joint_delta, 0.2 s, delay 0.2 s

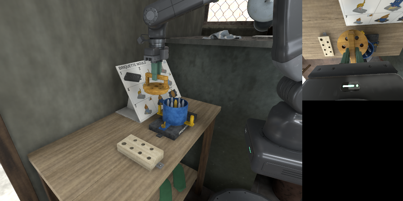R joints -8 31 80 0 69 21, 564 6 240, 0 0 -100, -23 -97 0, 17. Torso joints 443. Camera 332 614 418, 36 -84 -41, -92 -39 0

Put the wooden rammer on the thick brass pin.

R537429631500441474483
